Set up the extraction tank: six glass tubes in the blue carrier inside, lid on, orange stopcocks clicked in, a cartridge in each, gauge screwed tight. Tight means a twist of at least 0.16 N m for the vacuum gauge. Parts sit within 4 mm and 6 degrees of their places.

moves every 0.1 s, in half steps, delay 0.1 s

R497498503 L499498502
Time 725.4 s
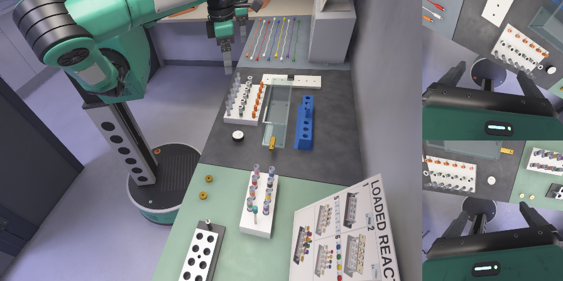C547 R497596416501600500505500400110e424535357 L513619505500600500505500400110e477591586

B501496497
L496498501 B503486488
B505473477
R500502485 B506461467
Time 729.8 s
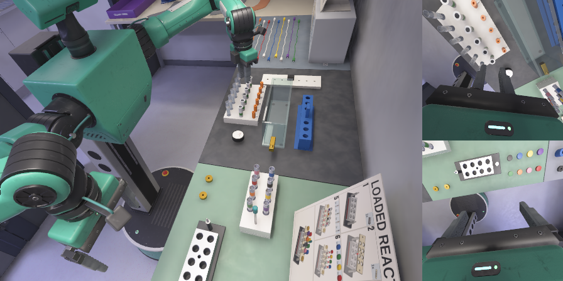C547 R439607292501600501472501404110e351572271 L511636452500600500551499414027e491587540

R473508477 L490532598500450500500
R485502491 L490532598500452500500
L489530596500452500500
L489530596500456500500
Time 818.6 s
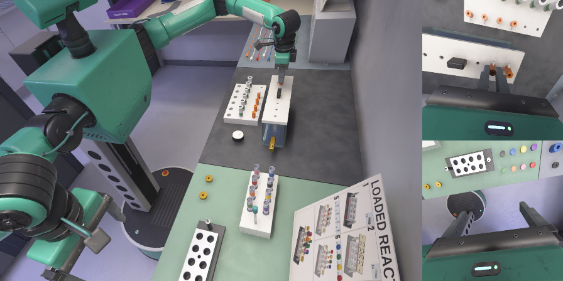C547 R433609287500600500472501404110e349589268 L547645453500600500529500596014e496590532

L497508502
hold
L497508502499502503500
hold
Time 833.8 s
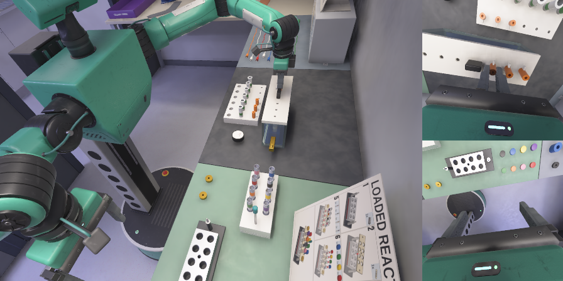C547 R433609287500600500472501404110e349589268 L544645445501600499528500596014e499589527

hold
L497504502
L497498502
L497496502
hold
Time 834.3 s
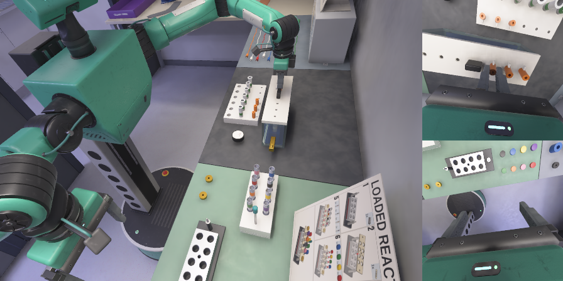C547 R433609287500600500472501404110e349589268 L544645445501600500528500596014e499589527

hold
L497496502500500500514
L497496502501500502506
hold
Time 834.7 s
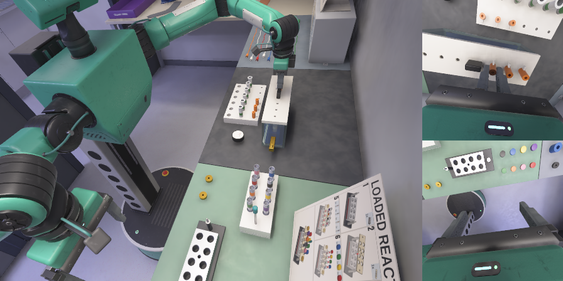C547 R433609287500600500472500404110e349589268 L544645445501600500528500596026e499589527

hold
hold
hold
L498484504
L496468505499504498500
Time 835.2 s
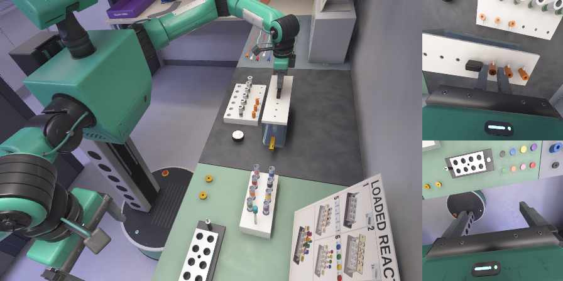C547 R433609287500600500472501404110e349589268 L544645445500600500528500596020e499589527

L491462508499524498500
L484466513500546500506
L479478516500558500500
L478492517500564500500
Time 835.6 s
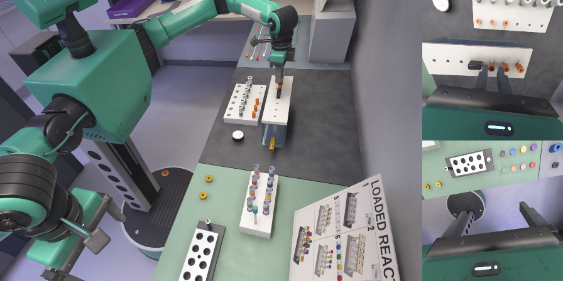C547 R433609287500600500472501404110e349589268 L543638446501600500545500589020e497587529

L479502519500564500500
L479506519501564502500e493504514
L481508515501564502500e493504514
L483510514498564501500e493506514
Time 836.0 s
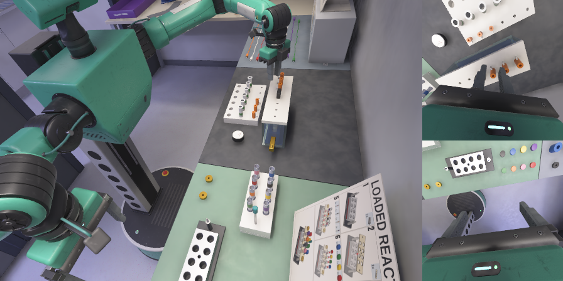C547 R433609287500600500472500404110e349589268 L538638450500600500586500552026e495588534

L483512514498564501500
L484512513500564500500
L484512513500562500500
L484512513500564500500
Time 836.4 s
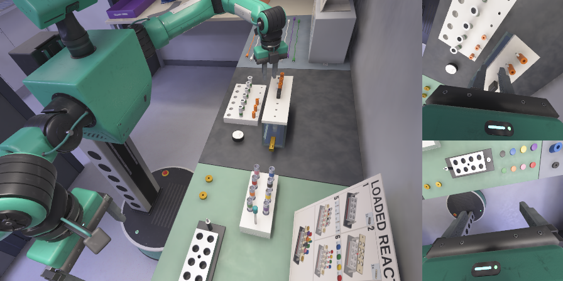C547 R433609287500600500472501404110e349589268 L535640452500600500599500511026e494590537

L486512512500564500500
L486510512500564500500
L484512513500564500500e494504509
L484512513500564500500e492502513
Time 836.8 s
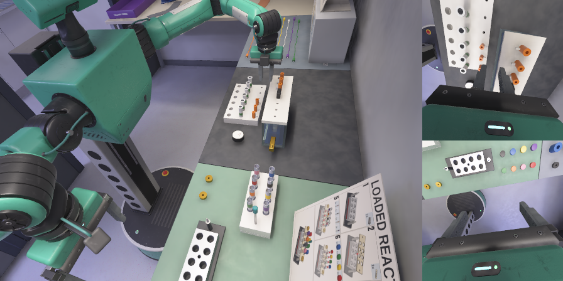C547 R433609287500600500472501404110e349589268 L532643455500600500592500462026e492592539

L485512510500564500500
L486514512500562500500
L486516512500564500500
L488516510500564500500
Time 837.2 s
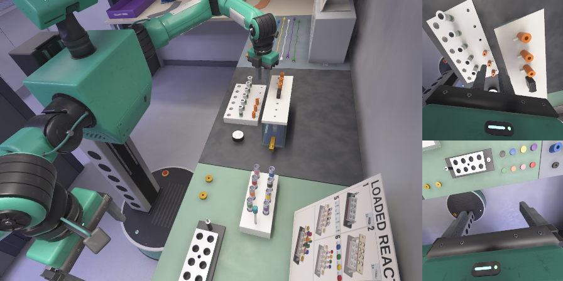C547 R433609287500600500472500404110e349589268 L529646457500600500563500423026e490594542

L488518510500564500500
L487520509500564500500e494504509
L488522508500564500500
L489524509500562500500
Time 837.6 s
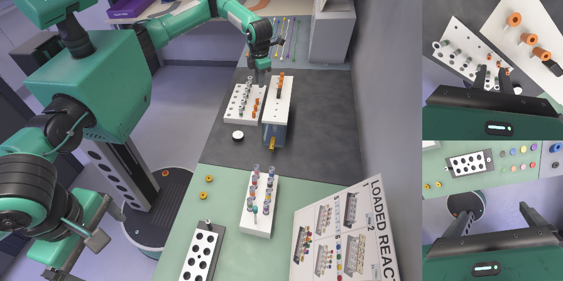C547 R433609287500600500472501404110e349589268 L526651459500600500519500402026e489596545

L489534509500558500500
L491540508500548500500
L493540507500528500500
L495532503
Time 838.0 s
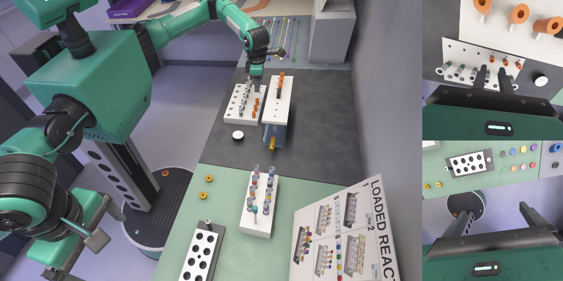C547 R433609287500600500472501404110e349589268 L524658460500600500475500403026e487599546

L497518502
L498504501
hold
hold
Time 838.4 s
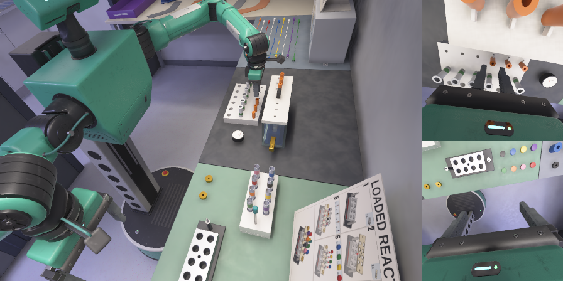C547 R433609287500600500472500404110e349589268 L524663461500600500471500404026e487601547

hold
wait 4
L498512501
L498528501
L499540503
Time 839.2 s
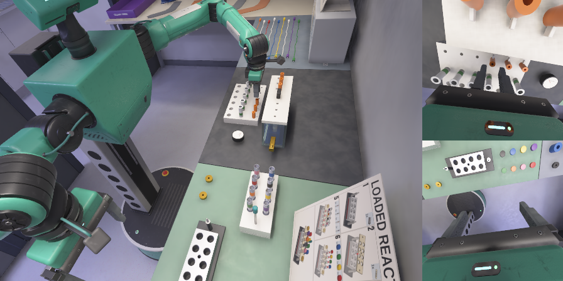C547 R433609287500600500472501404110e349589268 L524665460500600500471500404026e487601547

L499544503
L498534501e502508499
L498522501498502501474e502502496
L498510501
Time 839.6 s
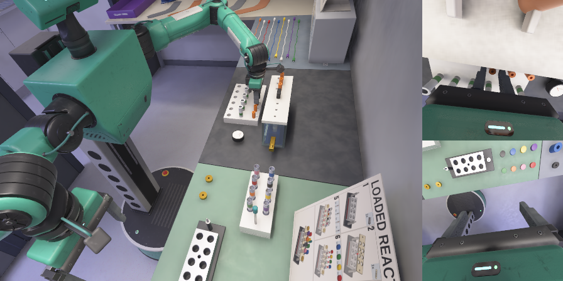C547 R433609287500600500472500404110e349589268 L524674460500600500471499404015e488604546

hold
hold
L497500502500500500500
L497488502
L497468502
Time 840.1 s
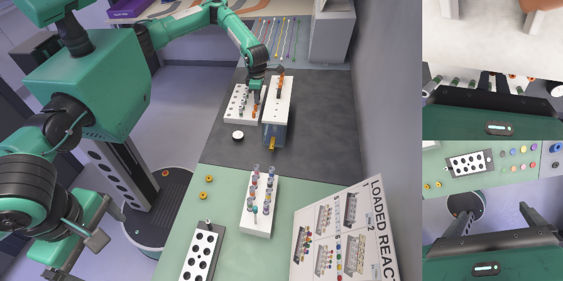C547 R433609287500600500472501404110e349589268 L524674460500600500470500404014e488604546

L498436501
L500414500500496500500
L499416496500482500500
L503430491500464500500
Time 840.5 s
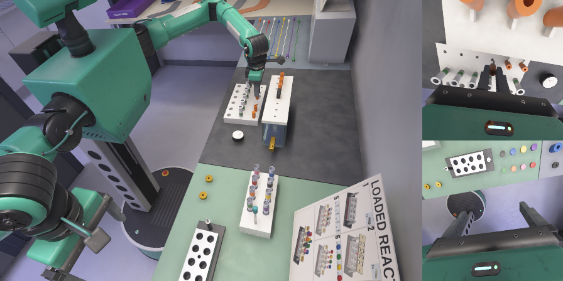C547 R433609287500600500472500404110e349589268 L524662460500600499472499404014e487600547

L506448487500450500500
L507460486500440500500e512480482
L506468484500436500500e513478480
L505474482500438500500
